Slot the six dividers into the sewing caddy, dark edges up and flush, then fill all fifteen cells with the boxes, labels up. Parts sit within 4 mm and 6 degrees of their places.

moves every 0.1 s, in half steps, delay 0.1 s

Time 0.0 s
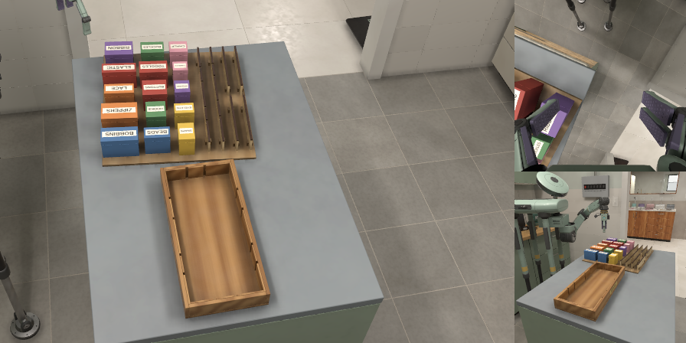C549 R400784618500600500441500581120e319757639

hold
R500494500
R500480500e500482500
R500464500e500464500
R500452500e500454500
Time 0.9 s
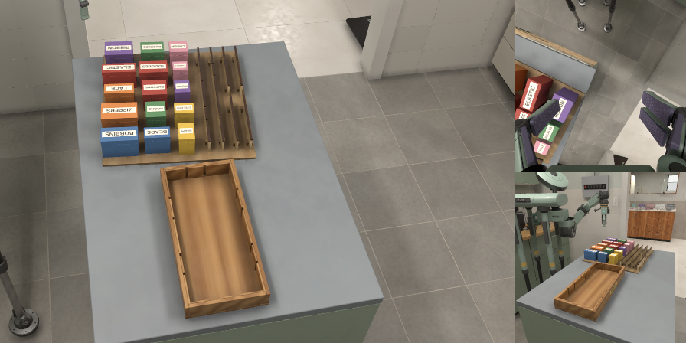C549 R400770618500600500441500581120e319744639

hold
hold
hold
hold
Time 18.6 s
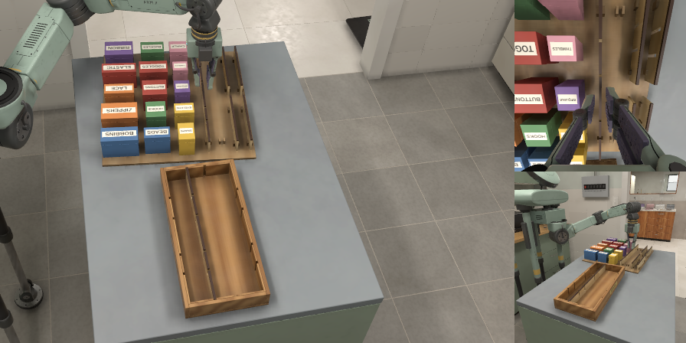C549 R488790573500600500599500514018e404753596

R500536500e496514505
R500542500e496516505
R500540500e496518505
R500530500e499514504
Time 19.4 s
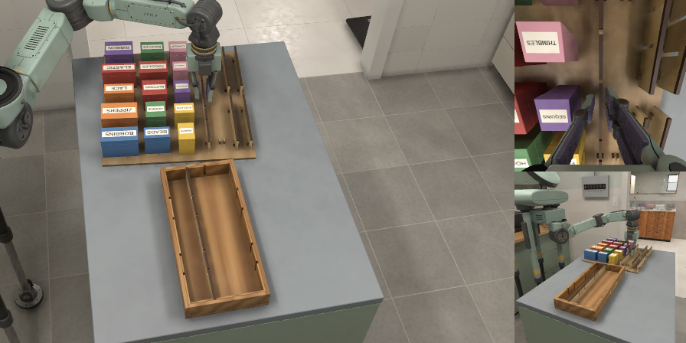C549 R488801573500600500599500514018e403758597

hold
R500500500500498500482
hold
hold
hold
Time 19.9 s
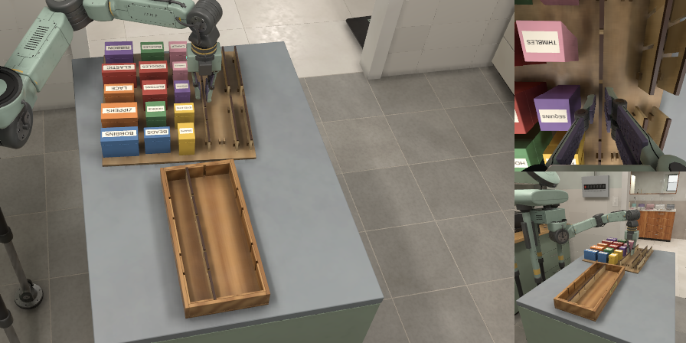C549 R488801573500600500599500515007e403758597

hold
hold
hold
hold
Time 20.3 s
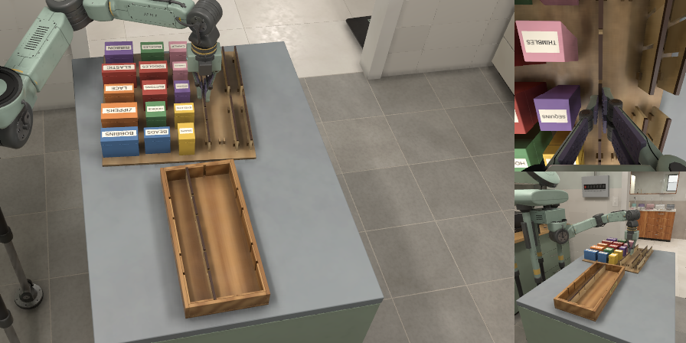C549 R488801573500600500599500514004e403758597

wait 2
R500494500
R500484500
R500464500
R500446500
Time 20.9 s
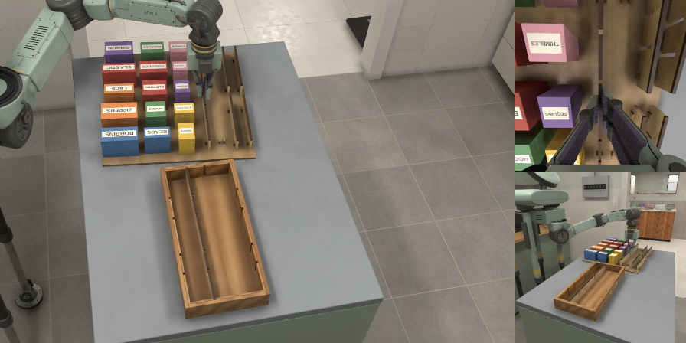C549 R488798573500600500599500514004e403756597

R501436496e505466489
R501442488e510464486
R504458466e517472486
R507478440e525482486
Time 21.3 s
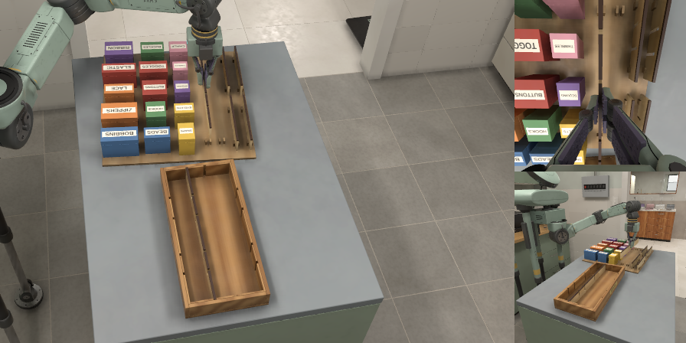C549 R489786570500600500599500515004e405750594

R514492408500498500500e538488482
R516498386e549484475
R517500374499496502500e557482467
R516498371e563482462
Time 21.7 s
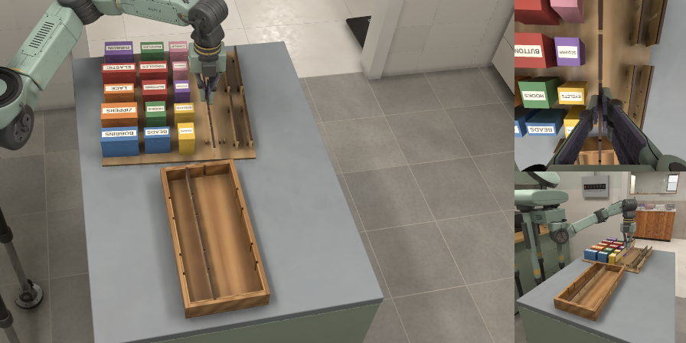C549 R492785547500600501599500516004e415746589

R517498368498496499500e567484457
R517500370e566484450
R518502372498498499500e566484444
R519500368498496499500e571484435
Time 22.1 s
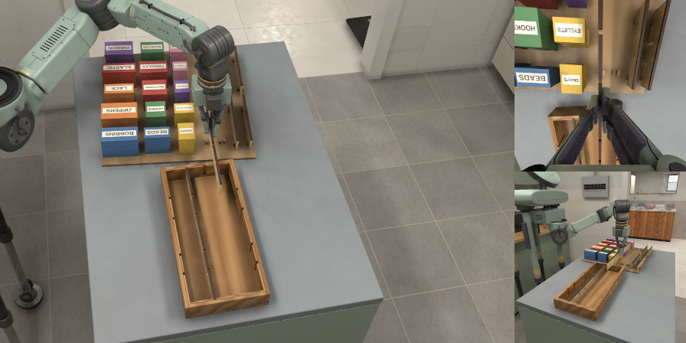C549 R495785520500600500598500519004e430742578

R517498368e571484427
R517500368498498499500e566486421
R519500370498496499500e562490416
R517500374e559492411
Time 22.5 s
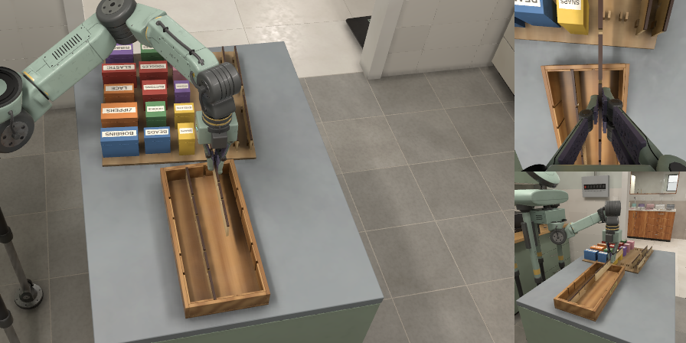C549 R499785492499600500598501521004e444739561

R516504378e553494409
R515510390499498498500
R511518418
R507522446498498499500
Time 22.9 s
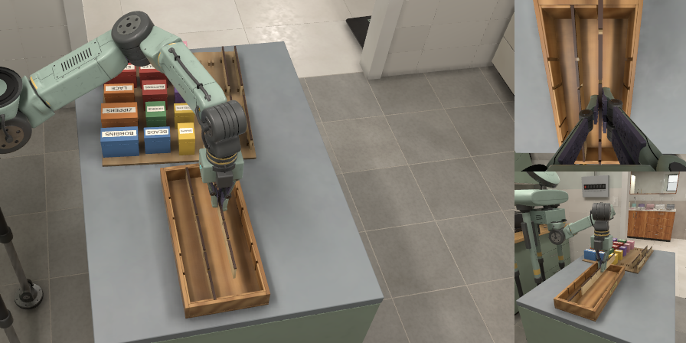C549 R502787468500600500597500523004e454739544

R505520476500498500500
R502512492
R500506500
hold
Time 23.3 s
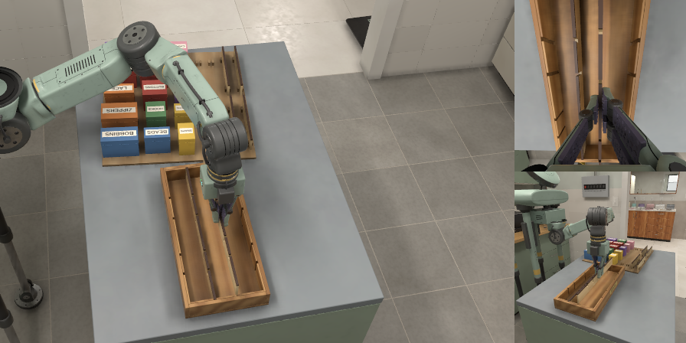C549 R503790465500600500597500524004e456741541

hold
hold
R502500501
R501502502
R499506502
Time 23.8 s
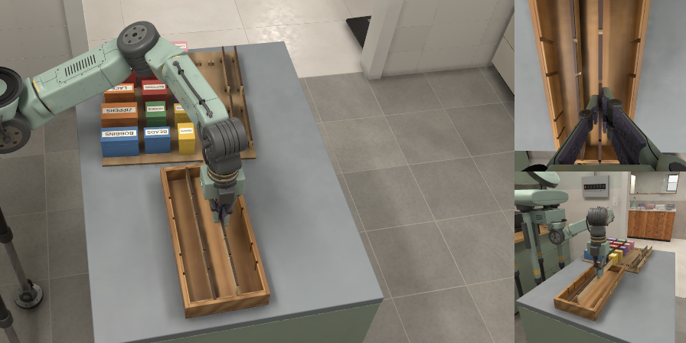C549 R503790466500600500597500524004e456741541

R499508502
R500508500
R500510500
R500512500e499500502
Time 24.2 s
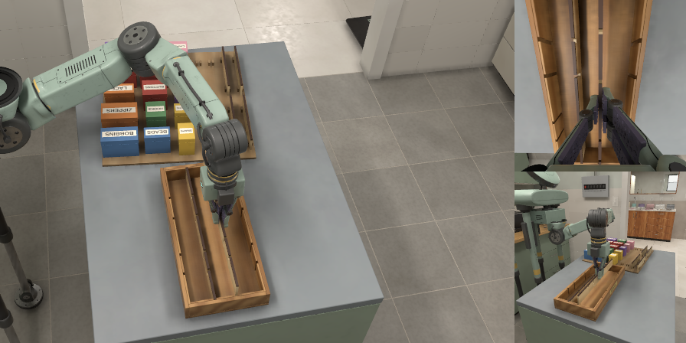C549 R503792466500600500597500523004e456742542

R500512500e498496501
R500510500e499500502
R500510500e501506502
R500512500e501506502
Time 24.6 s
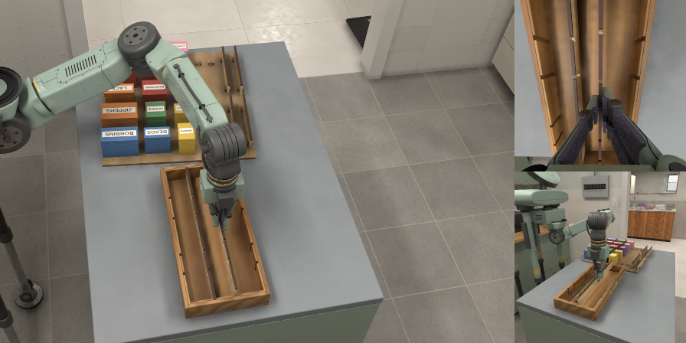C549 R503794466500600500597500523004e456742542

R500512500500500500500
R502512501
R500510500
R500512500
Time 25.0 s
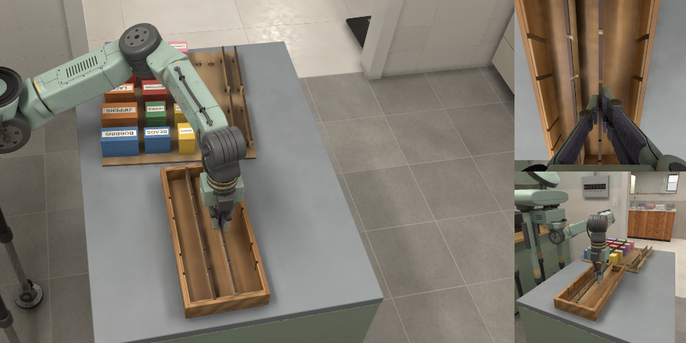C549 R503797466500600500597500523004e456744543

R500512500
R499512502
R499512502
R500512500
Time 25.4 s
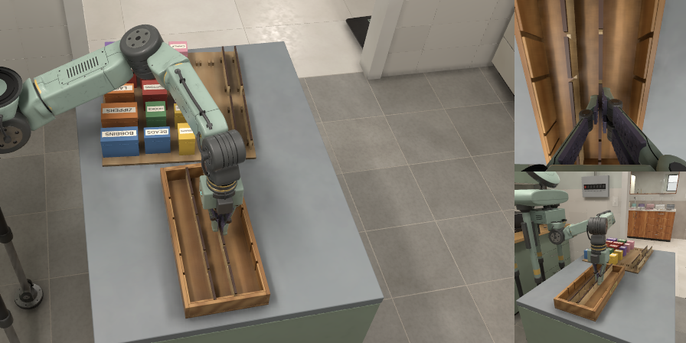C549 R503799466500600500597500523004e457745543

R502512501
R502510501
R500506500
hold
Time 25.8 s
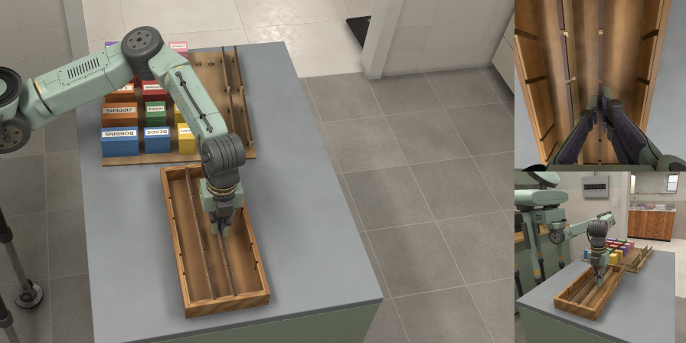C549 R503801466500600500597500523004e457746543

hold
R500500500
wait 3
R500500500500500500510
R500500500500500500507
hold
hold
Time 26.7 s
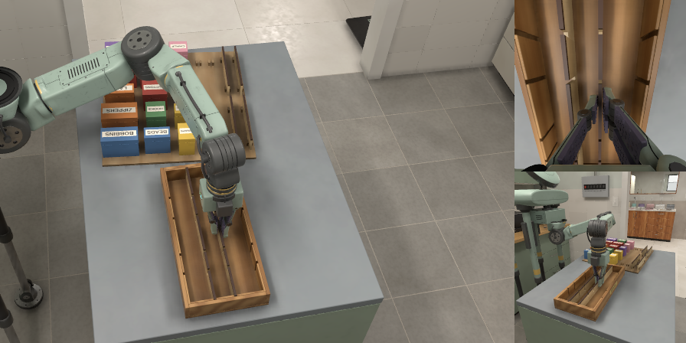C549 R503801466500600500597500523013e457746543

hold
hold
R500494500500500500505
R502486501
R501464504
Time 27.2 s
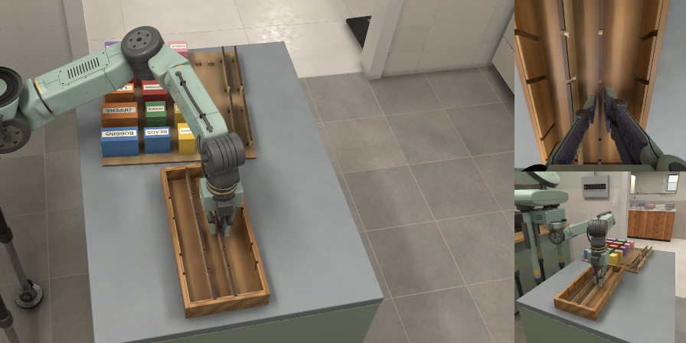C549 R503800466500600500597500523017e457746543

R502444515
R504438543500502500500e479472523
R508444575e469472543
R511464605500504500500e462488566
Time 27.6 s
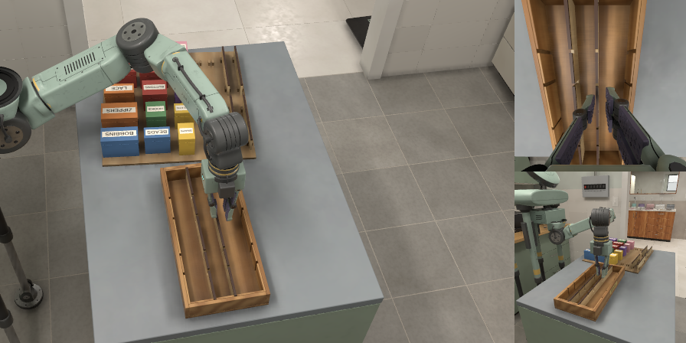C549 R504789472500600500597500522018e455742545

R515484627500504500500e458504580
R517496638500506500500e453512582
R515500642e451512575
R515502637502504501500e454514566
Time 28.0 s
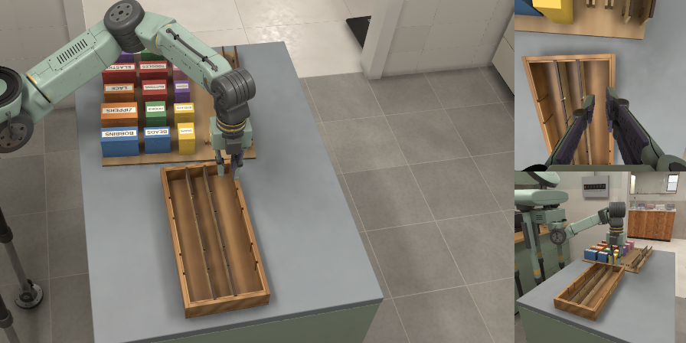C549 R507786503500600499598500519018e443742565

R515502635502506501500e457512556
R515502629e459512549
R513504622500504500500e465516542
R510510595e475514530
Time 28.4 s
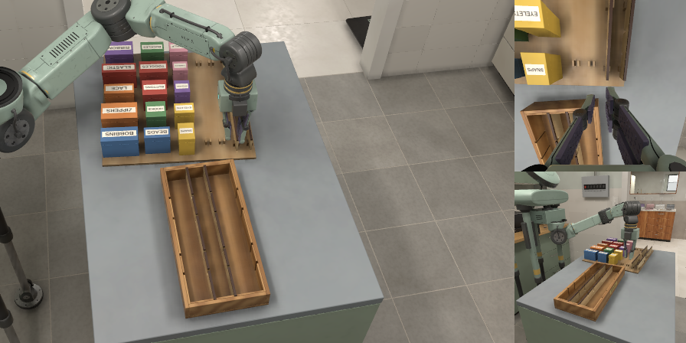C549 R510786531500600499599500515018e434745576

R508516560502502501500e484510518
R504516528
R501512511
R499506502
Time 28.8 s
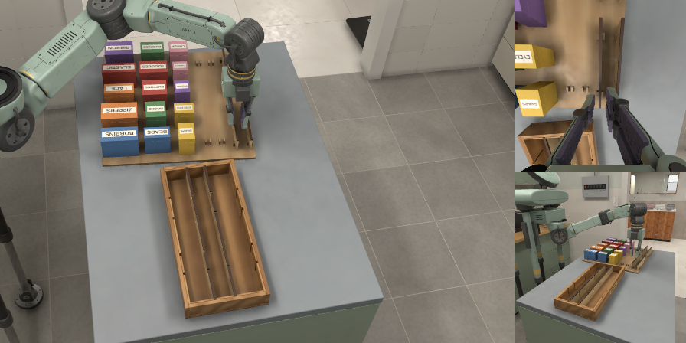C549 R511789539500600500599500514018e432747579

R500502500
hold
hold
R500506500
R500512500
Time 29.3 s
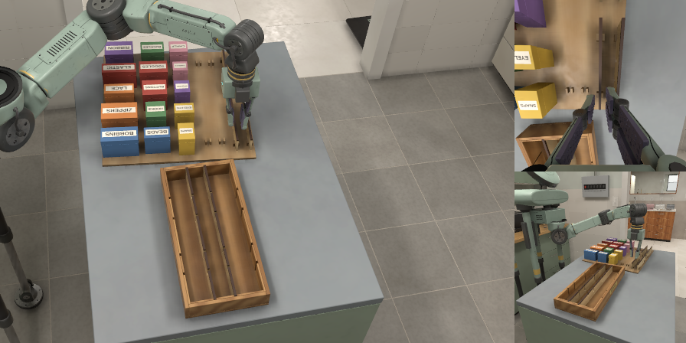C549 R511790539500600500599500514018e432748579

R500524500
R500536500
R499542502
R500540500e496514507
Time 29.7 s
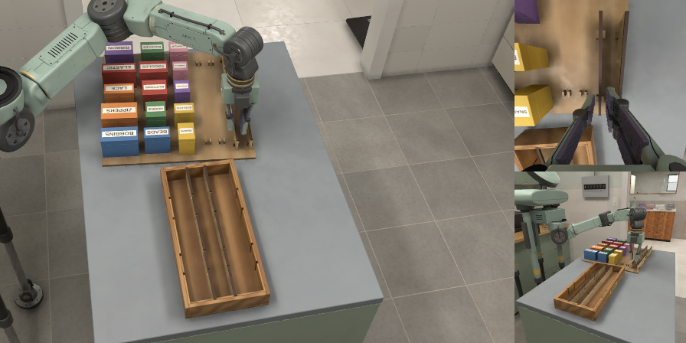C549 R511797539500600500599500514018e432751580

R500528500
R500518500
R500508500
hold
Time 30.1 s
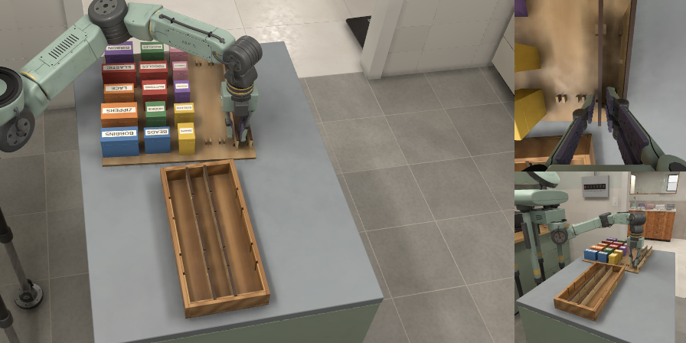C549 R511801539500600500599500514018e432753581

hold
R500500500500502500482
hold
hold
hold
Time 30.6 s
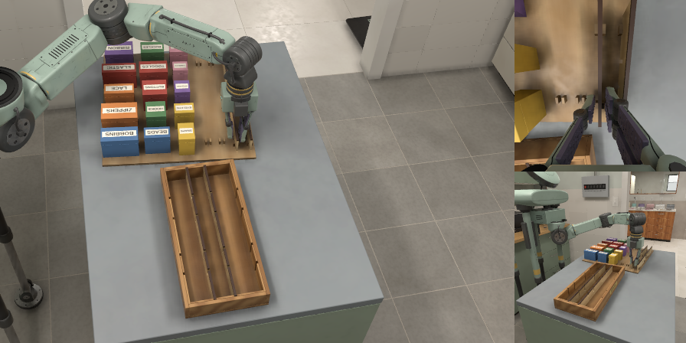C549 R511801539500600500599500514011e432753581

hold
hold
hold
hold
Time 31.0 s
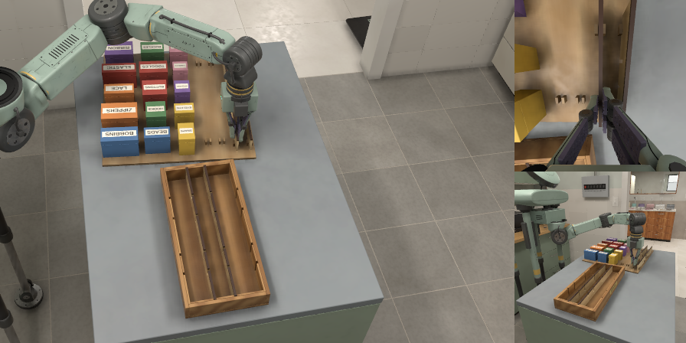C549 R511801539500600500599500514004e432753581

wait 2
R500494500
R500484500
R500462500
R501444498
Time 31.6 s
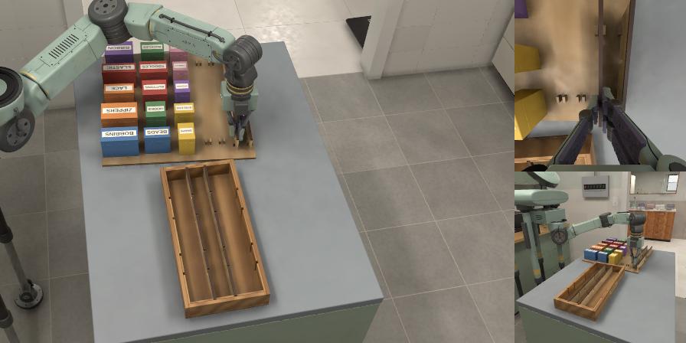C549 R511799539500600500599500514004e432751580

R500432494500496500500e500464485
R499428487500490500500e501460482
R497440466500472500500e509462476
R497458439500454500500e515466469
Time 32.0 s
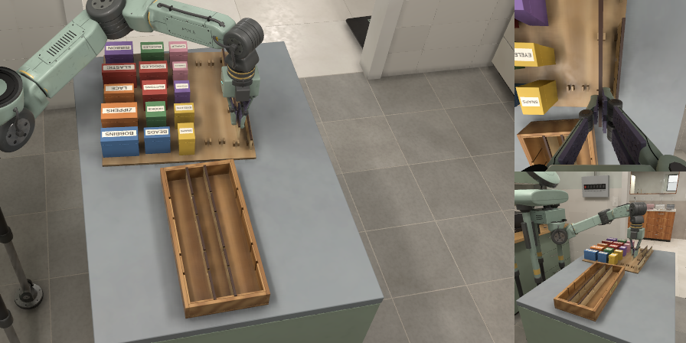C549 R511784537500600500598500519004e433744577

R495478409500434500500e522466460
R494492392500420500500e528468454
R495500380500410500500e536476448
R494500377498408501500e543492446
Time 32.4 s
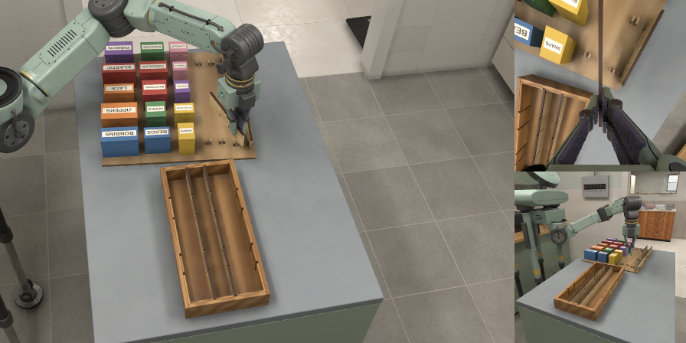C549 R510780517500600501576499565004e439737567

R493502379498408499500e546500442
R494504382498408499500e546506440
R494514384500412500500e543504437
R495526394500418500500e544518442
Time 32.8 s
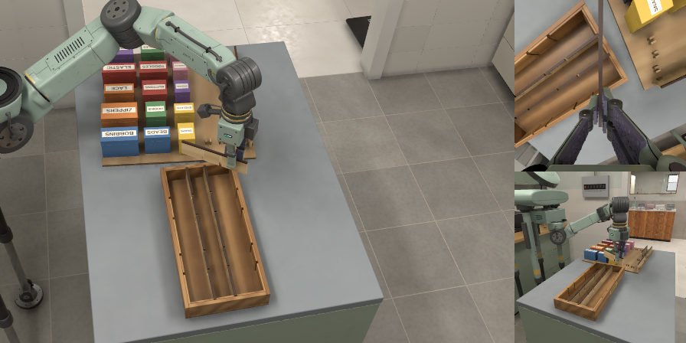C549 R508781491500600500518500598004e448737553

R495536422498440499500e532522459
R498540448498458499500e522522475
R499528475498478499500
R500516492
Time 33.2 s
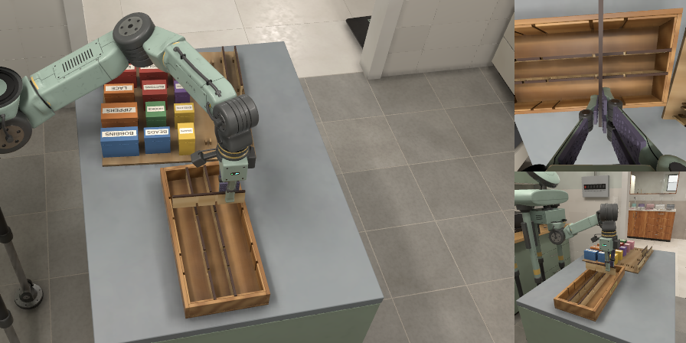C549 R508788476500600500478500598004e454741547

R500508500
hold
hold
R500500500
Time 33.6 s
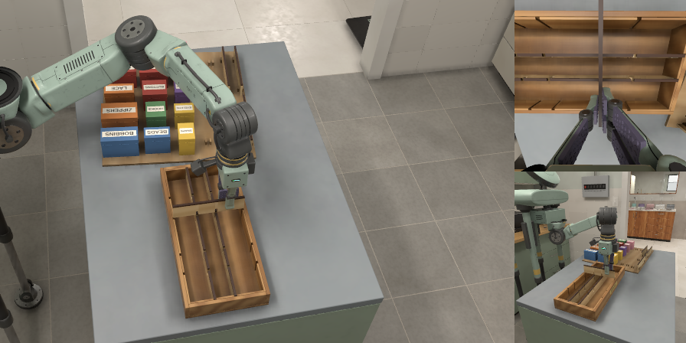C549 R508790476500600500477500597004e454742547

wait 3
R498502501
R498506501
R500508500
R500508500
R500510500
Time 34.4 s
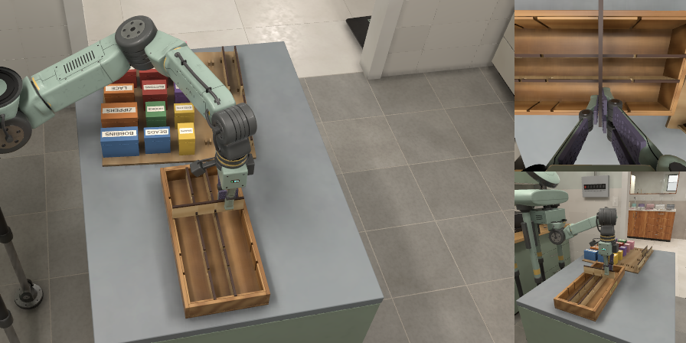C549 R507791476500600500477500597004e454743548

R500510500
R500512500
R500512500
R500512500
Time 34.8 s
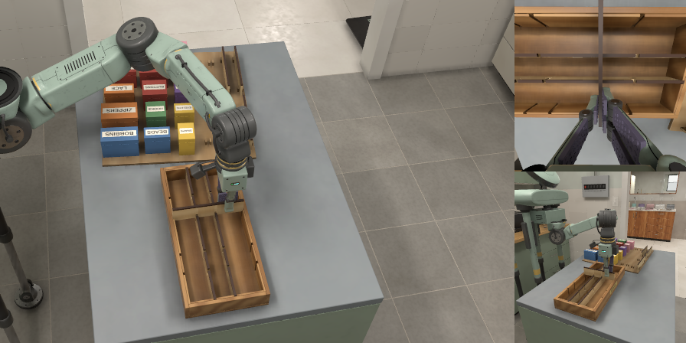C549 R507793476500600500477500597004e454744548

R500512500
R500512500
R500512500
R500510500
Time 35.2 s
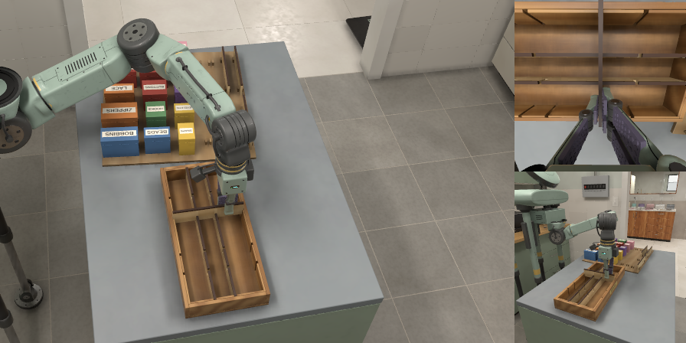C549 R507796476500600500477500597004e454745548

R500512500
R500512500
R500512500
R500510500e500498500
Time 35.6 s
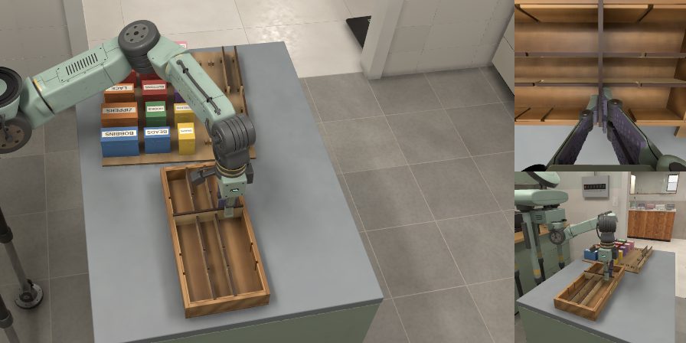C549 R507798476500600500477500597004e455747549

R500512500
R500510500
R500510500
R500508500
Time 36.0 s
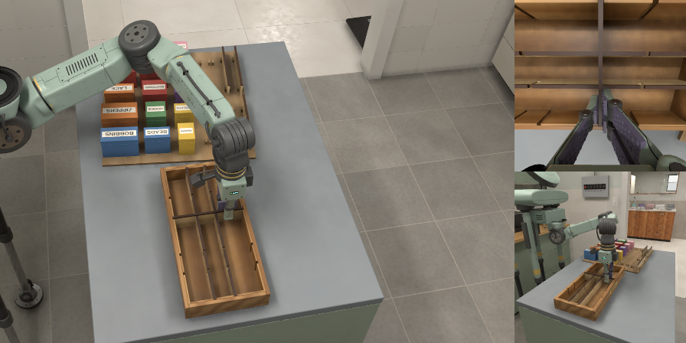C549 R507801476500600500477500597004e455747549

hold
R500502500
hold
R500502500500500500510
R500502500500500500507
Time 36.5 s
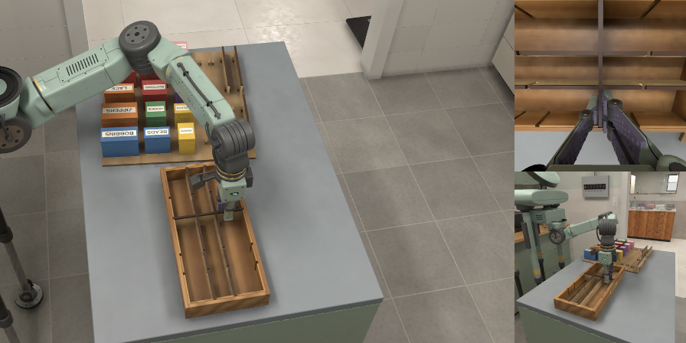C549 R507801476500600500477500597005e455747549

hold
hold
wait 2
R500492500500500500505
R500482500
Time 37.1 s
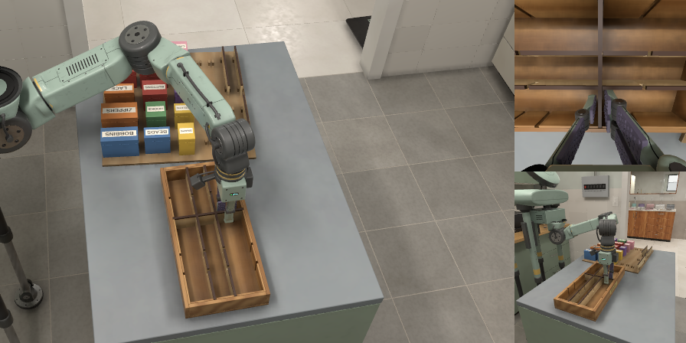C549 R507801476500600500477500597013e455747549

R499460502500498500500
R501442511500494500500
R505436535500484500500e480466511
R507446562500470500500e469464529
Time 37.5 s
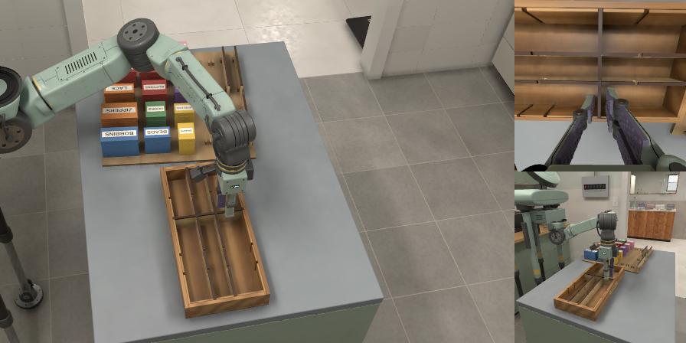C549 R508792477500600500474500597018e453742550

R510464596500452500500e461474549
R513486622499440502500e455488564
R514498639499434502500e449492569
R515500644502432501500e452508567
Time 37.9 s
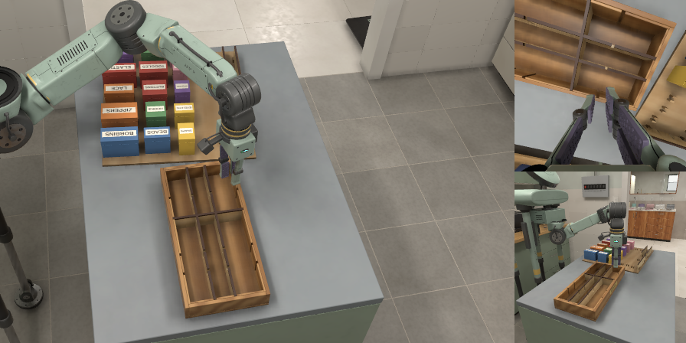C549 R510786499500600499441501581018e443738562

R514500639502432501500e460520559
R514502641500430500500
R515502637500432500500
R514500641502432501500e463498533
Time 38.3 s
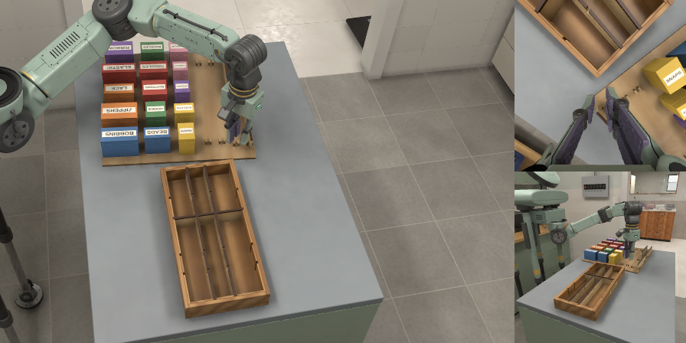C549 R513786529500600499409501542018e434742574

R513502635502436501500e470496525
R512504624502440501500e478500519
R510510596500452500500e485506515
R508516565500466500500e491508510
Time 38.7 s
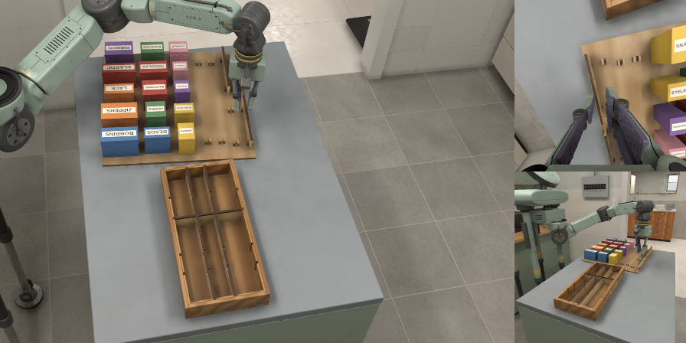C549 R515786557500600500400500497018e429742579

R503516532502484501500
R501512511
R502506501
R502504501501500498500
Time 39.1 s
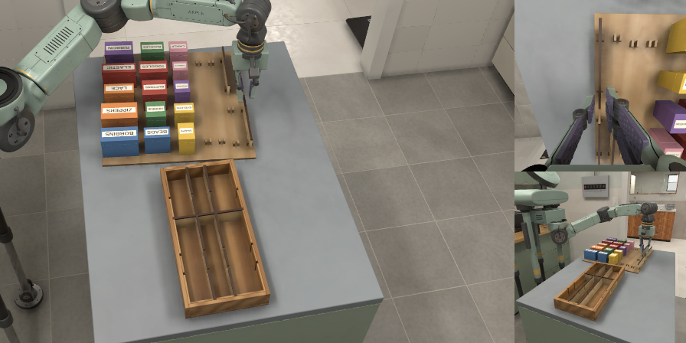C549 R516789563499600500401499486018e429743579

hold
hold
R501498498
hold
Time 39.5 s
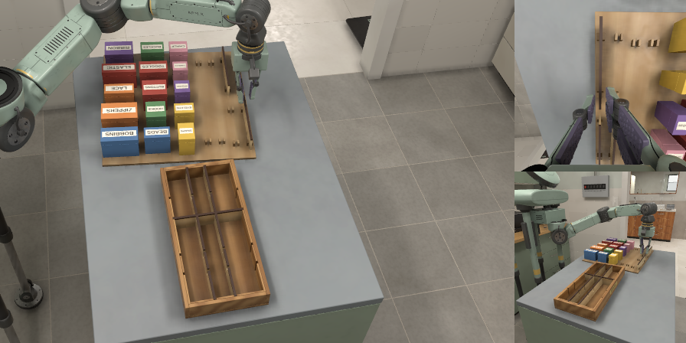C549 R516790563500600500401500486018e428743580

hold
hold
R500506500
R500512500
R500524500
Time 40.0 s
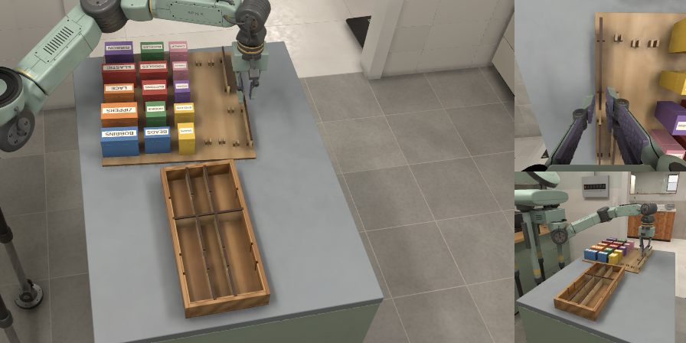C549 R516790563500600500401500486018e428744580

R500536500
R498542499
R500540500
R500530500
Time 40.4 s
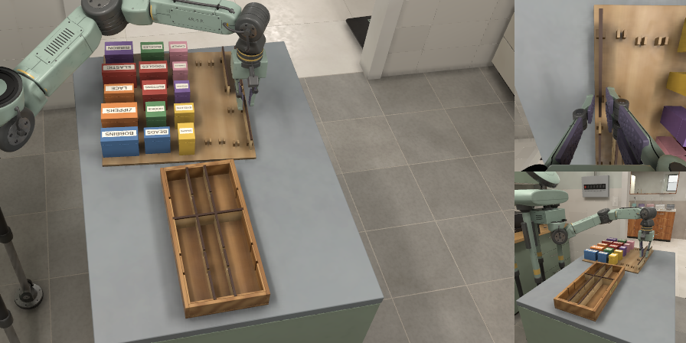C549 R516798563500600500401500486018e428748582

R500518500e499502502
R500508500
hold
hold
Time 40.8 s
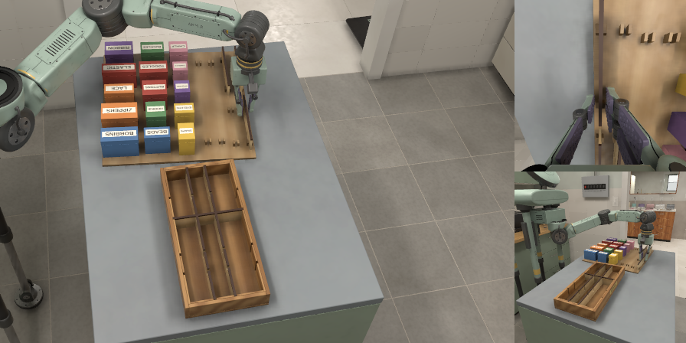C549 R516801563500600500401500486018e428748582

hold
R500498500500502500482
hold
R500500500
hold
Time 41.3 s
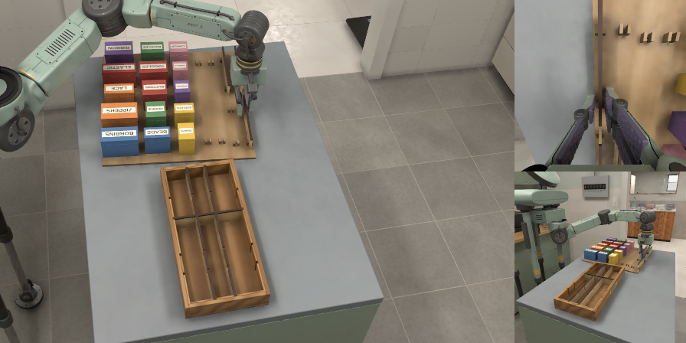C549 R516801563500600500401500487009e428748582

hold
hold
hold
hold
